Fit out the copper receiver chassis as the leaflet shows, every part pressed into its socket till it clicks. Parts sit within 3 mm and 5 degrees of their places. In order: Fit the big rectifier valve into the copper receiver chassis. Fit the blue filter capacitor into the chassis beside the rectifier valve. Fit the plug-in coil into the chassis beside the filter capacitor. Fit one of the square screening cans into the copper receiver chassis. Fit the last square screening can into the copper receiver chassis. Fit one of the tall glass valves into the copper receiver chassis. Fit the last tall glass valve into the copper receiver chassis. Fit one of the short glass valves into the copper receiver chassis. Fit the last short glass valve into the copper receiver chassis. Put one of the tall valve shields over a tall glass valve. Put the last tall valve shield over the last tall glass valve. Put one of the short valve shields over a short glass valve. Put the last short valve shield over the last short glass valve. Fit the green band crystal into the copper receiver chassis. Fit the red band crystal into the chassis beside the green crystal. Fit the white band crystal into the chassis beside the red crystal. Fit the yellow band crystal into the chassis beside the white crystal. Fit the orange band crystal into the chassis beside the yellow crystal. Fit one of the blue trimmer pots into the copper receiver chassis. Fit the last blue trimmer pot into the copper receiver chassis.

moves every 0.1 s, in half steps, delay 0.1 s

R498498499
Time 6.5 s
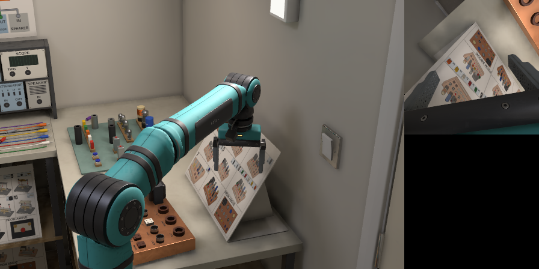C525 R525684589500600500400500509110

B499503500
B497511500
B494523500
B490535500
B487545500
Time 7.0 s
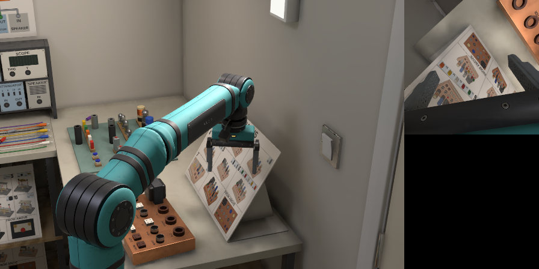C525 R516684588500600500400500509110

B485553500
B484559500
R499498498 B482563500
B482564500
B482564500
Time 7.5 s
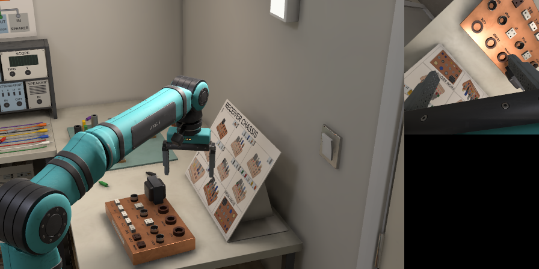C525 R484684582500600500400500509110

B483561500
B484556500
B486549500
B489540500
B492529501
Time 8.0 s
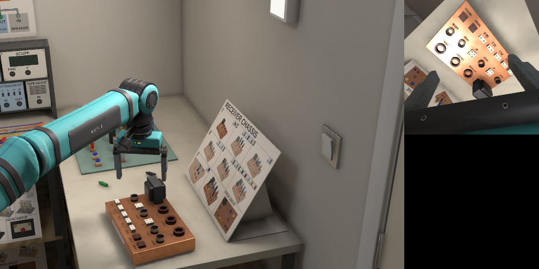C525 R455684576500600500400500509110

B495517501
B499507500
B504503500
B510505500
B516509500
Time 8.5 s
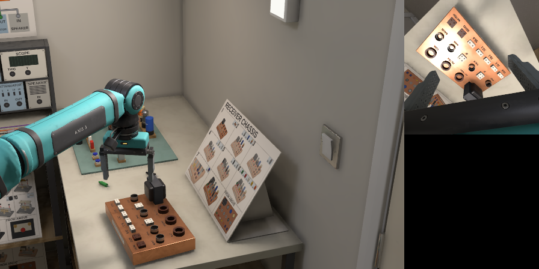C525 R451684578500600500400500509110

B523513500
B529516500
B535520500
B540523500
B545526500
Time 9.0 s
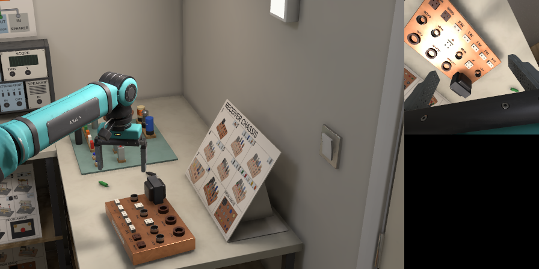C525 R443684595500600500400500509110

B550528500
B554530500
B557532500
B559534500
B562535500
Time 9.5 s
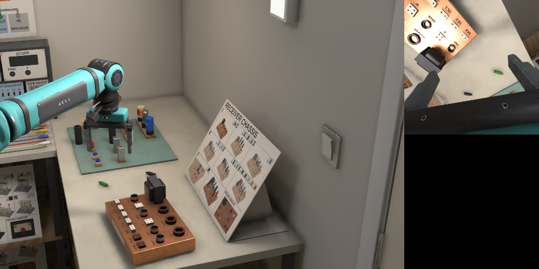C525 R429684625500600500400500509110

B564536500
B565537500
B564537500
B564537500
B563536500
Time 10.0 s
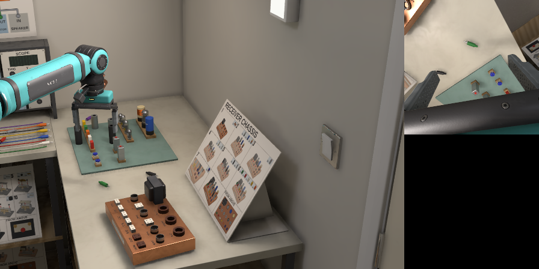C525 R413684660500600500400500509110

B562535500
B559533500
B556532500
B552530500
B549528500
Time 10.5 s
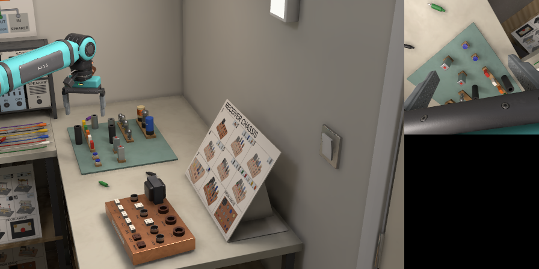C525 R398684692500600500400500509110

B544525500
B539522500
B533519500
B528516500
B521512501
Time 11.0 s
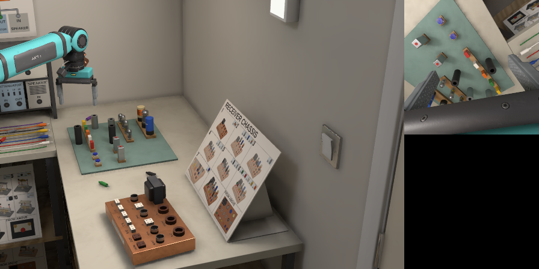C525 R389684713500600500400500509110

B515509501
B509505500
hold
hold
hold
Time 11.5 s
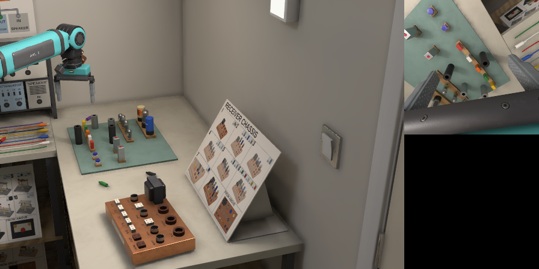C525 R386684717500600500400500509110

hold
R512502511500498500460
R528508525500494500460
R554516548500490500460
R575524567500484500460
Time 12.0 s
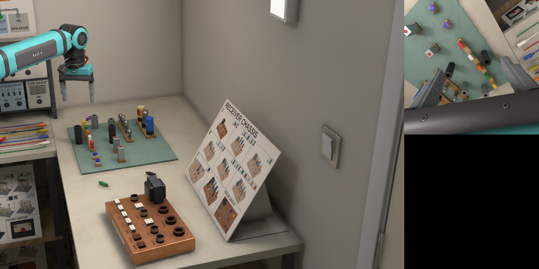C525 R390685721500600500400500506070

R592530581500480500474
R600534587500478500500
R603534590502476499500
R603534592502476499500
R603534592501476498500
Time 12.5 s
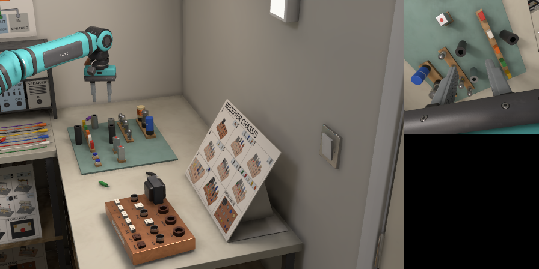C525 R411692739499600500400499491044

R604534594499476498500
R604534594499476498500
R603536592502476499500
R600540587502478499500
R591544579502480499500
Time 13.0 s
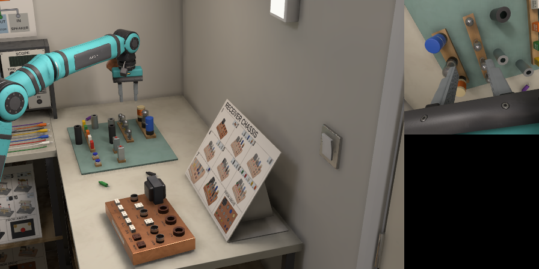C525 R432699758499600500403499474044

R567548561499484498500
R541546540499488498500
R520530517
hold
R502502499
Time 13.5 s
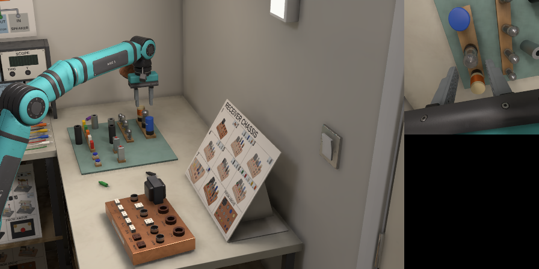C525 R442708767500600499406500466044

R498498501502500499500
hold
hold
R498510499
R498524499
R498542499
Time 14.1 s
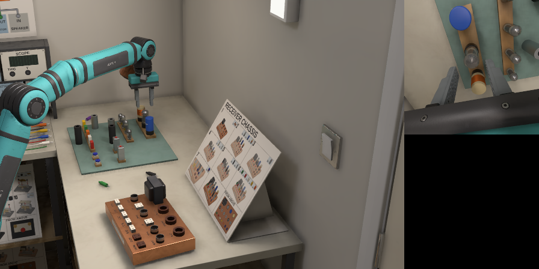C525 R442709767500600500406500466044

R498552499
R498552499
R497544497
R498528499
hold
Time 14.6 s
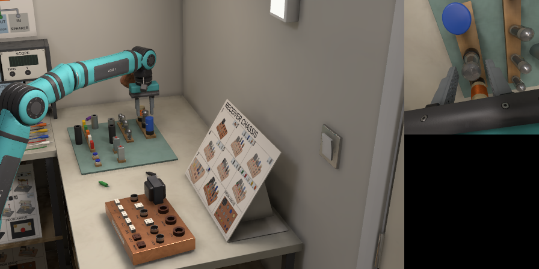C525 R442719767500600500406500466044

hold
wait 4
R497494497
hold
hold
R497494497
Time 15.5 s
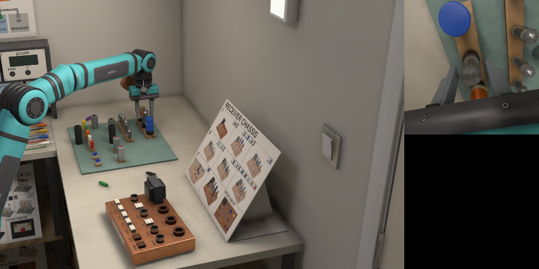C525 R442720767500600500406500466044

hold
hold
R498496499500500500479
hold
hold
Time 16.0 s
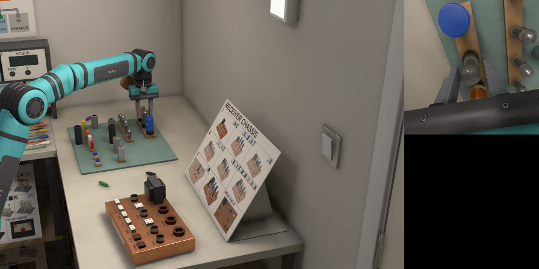C525 R442720767500600500406500466028

hold
R498488499
R498472499500500500494
R499442496
R500410494
R502386479
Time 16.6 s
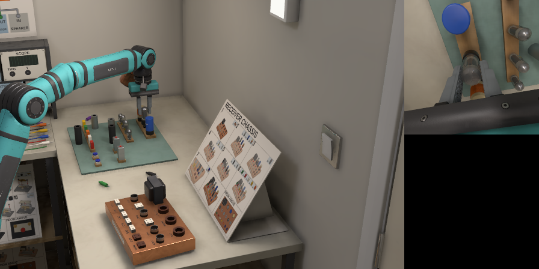C525 R442713767500600500406500466028

R505378456500498500500
R511390426
R518418394
R521448372500498500500
R524470359
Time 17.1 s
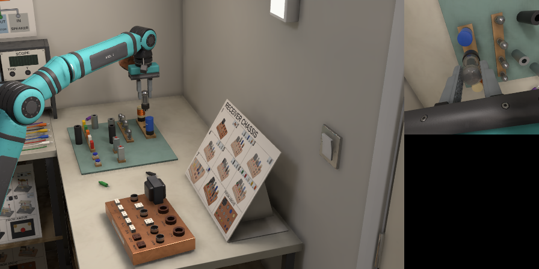C525 R445693752500600500406500465028

R524482354
R524488354498498499500
R524490354
R524490354
R524490354500498500500
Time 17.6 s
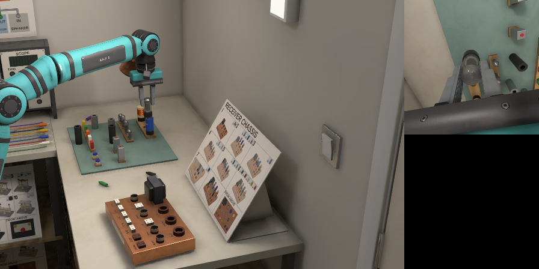C525 R450691722500600500407500464028

R524488353
R524488353500498500500
R524490353
R524490354498498499500
R524490354
